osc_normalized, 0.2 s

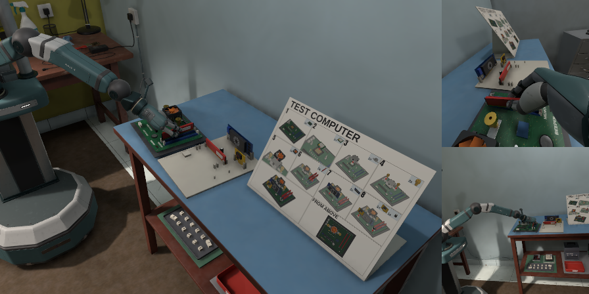R 719 496 58, 9 71 -70, 98 -19 -7, 2, tips 15 37 124, 21 53 126, 4 56 125. Base. Camera 1638 2 735, -64 48 -59, 60 80 0

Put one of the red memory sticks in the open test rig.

[-0.002, -0.003, -0.025, 0.000, 0.000, 0.000, 1.00, 0.010, -0.001, 0.005, 0.000, 0.000, 0.000, 0.000, 0.000, 0.000, 0.000, 0.000, 0.000]
